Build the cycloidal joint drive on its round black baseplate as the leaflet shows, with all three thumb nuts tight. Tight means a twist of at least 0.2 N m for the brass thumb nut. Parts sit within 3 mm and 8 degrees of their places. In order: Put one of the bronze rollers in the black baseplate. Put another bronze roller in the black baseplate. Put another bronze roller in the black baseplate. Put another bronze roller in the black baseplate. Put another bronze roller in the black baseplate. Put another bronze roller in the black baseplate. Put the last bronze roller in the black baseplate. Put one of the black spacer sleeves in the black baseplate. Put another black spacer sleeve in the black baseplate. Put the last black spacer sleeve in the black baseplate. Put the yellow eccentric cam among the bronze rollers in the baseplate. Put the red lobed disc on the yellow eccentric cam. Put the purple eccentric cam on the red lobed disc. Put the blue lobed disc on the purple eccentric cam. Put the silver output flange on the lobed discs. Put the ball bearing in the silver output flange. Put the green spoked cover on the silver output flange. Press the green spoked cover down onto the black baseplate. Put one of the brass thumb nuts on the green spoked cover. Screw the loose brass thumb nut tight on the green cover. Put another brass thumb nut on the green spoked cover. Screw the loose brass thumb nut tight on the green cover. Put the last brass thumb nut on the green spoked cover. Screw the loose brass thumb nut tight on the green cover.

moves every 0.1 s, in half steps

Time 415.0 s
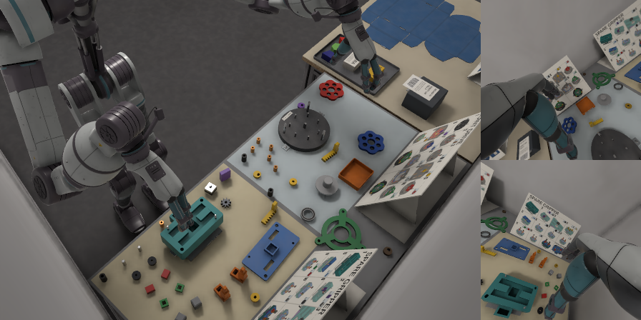C557 R463770392500600500566500425119t521486652i530630654m506630655e376804427 L591766504500600500434500576119t521513652i530370654m506370654e531776606

hold
B500501500
B501505500
B503509500
B505514500
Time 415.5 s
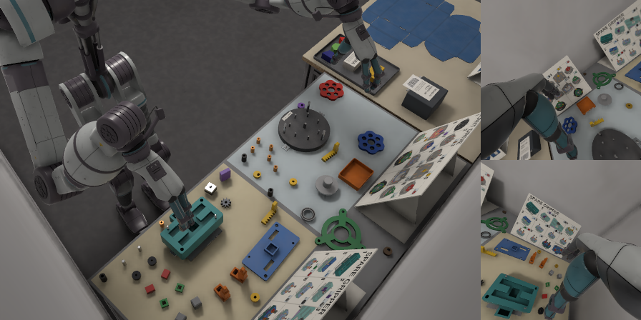C557 R464770393500600500566500425119t521486652i530630654m506630655e378804428 L592765504501600500434500576119t521513652i530370654m506370654e532776607

B506519500
B507524500
B508527500
B509530499
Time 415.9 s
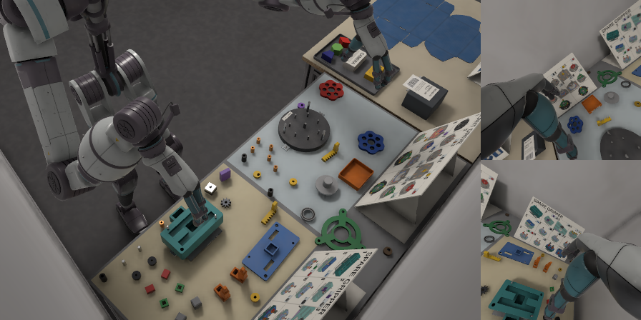C557 R473770397500600500566500425119t521486652i530630654m506630655e387804432 L602766508500600500434500575119t521513652i530370654m506370654e541776611

B510533499
B511535499
B511537500
B512539500
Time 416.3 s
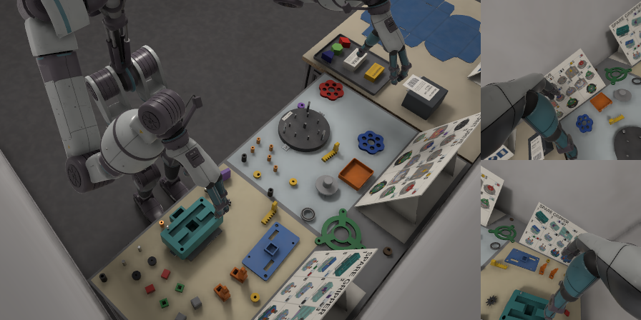C557 R485770402500600500566500425119t521486652i530630654m506630655e400804438 L614766513500600500435500576119t521513652i530370654m506370654e555776617

B512539500
B512539500
B511538500
B511537499
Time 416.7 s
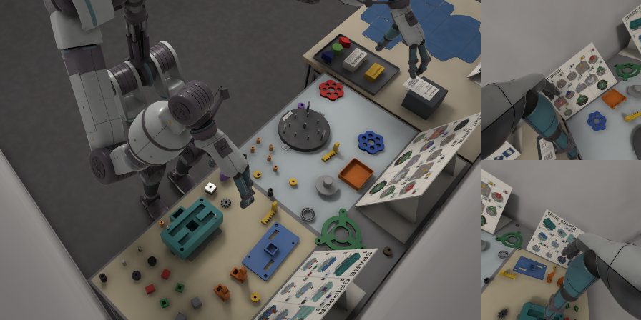C557 R502770410500600500566500425119t521486652i530630654m506630655e416804445 L631766521500600500435500576119t521513652i530370654m506370654e571776624

B511535499
B510533500
B509530500
B508527500
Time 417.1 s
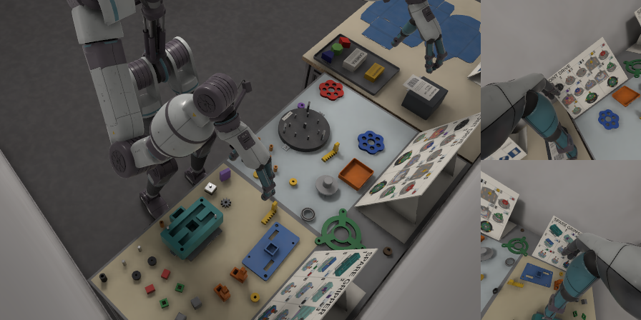C557 R516770416500600500566500424119t521486652i530630654m506630655e429804451 L645766527500600500435500576119t521513652i530370654m506370654e584776629

B507523500
B506519500
B504514500
B503510500
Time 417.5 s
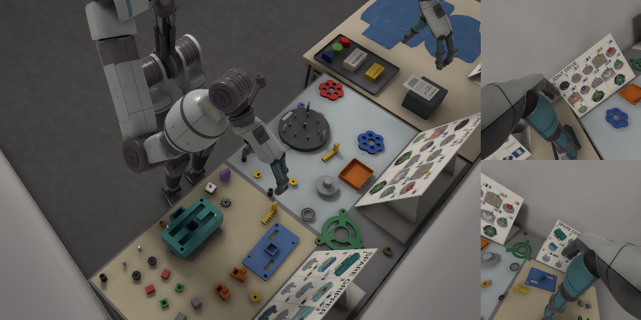C557 R524770419499600500566500424119t521486652i530630654m506630655e437803454 L653766530500600500435500576119t521513652i530370654m506370654e592776633

hold
hold
hold
hold
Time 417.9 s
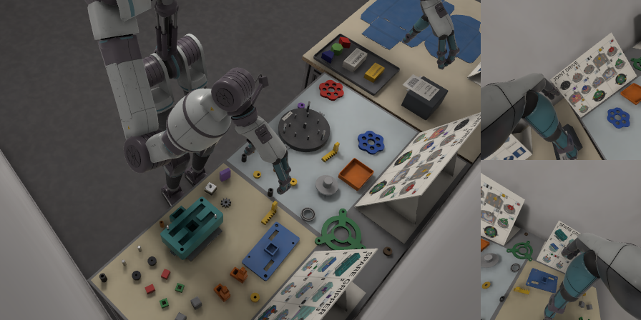C557 R524770420500600500566500424119t521486652i530630654m506630655e438803455 L653766531500600500435500576119t521513652i530370654m506370654e593776633

hold
hold
hold
hold
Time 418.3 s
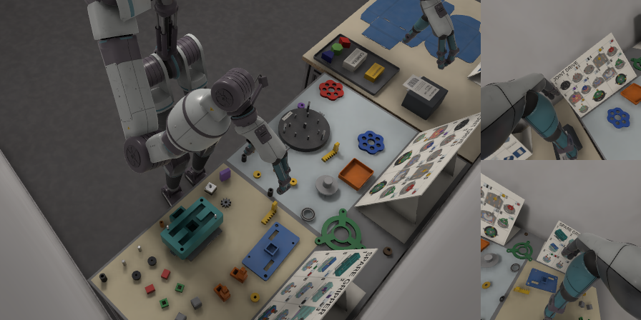C557 R525770420500600500566500424119t521486652i530630654m506630655e438804455 L654766531500600500435500576119t521513652i530370654m506370654e593776633

hold
hold
hold
L501502496
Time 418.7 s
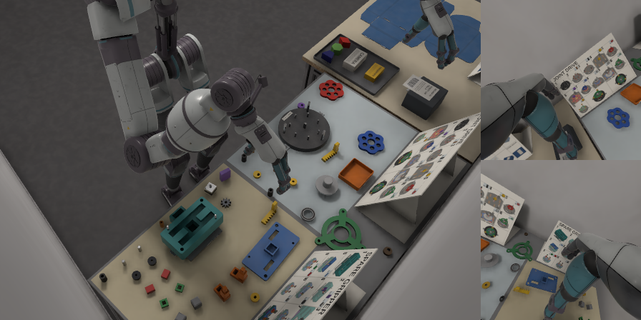C557 R524770420500600500566500424119t521486652i530630654m506630655e438804455 L653766531500600500435500576119t521513652i530370654m506370654e593776633

L503502490500498497500
L504502483500498494500e504492498
L504502477501498493500e507486501
L506502474501496490500e508486499
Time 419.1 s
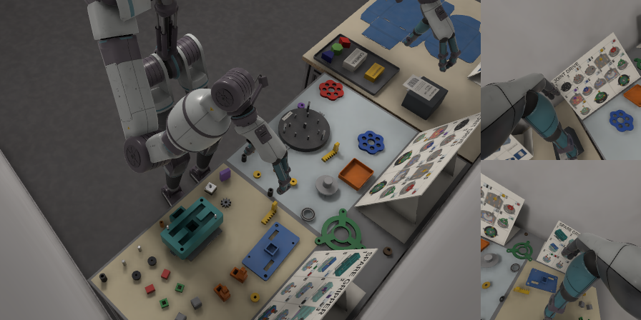C557 R525770420500600500566500424119t521486652i530630654m506630655e438803455 L654766528503600501434502575119t521513652i530370654m506370654e594774633

L507506467499496489500e508488496
L507506461499496486500e508486496
L508504457499496483500e510480498
L507508454499496483500e510480498
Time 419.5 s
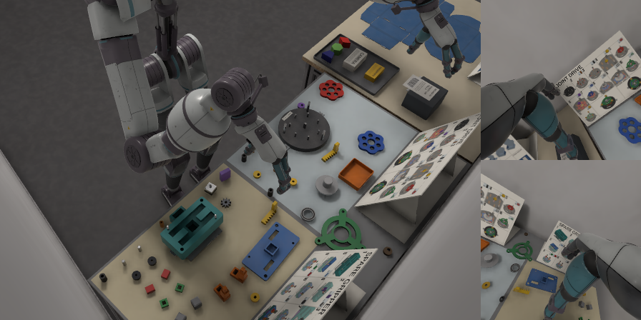C557 R525770420500600500566500424119t521486652i530630654m506630655e438803455 L656767520513599501432508573119t521514652i530370654m506370654e596771632

L507510451497498482500e511478496
L507510448497498479500e511476499
L505510447495500478500e513474500
L502514447494502476500e512474502
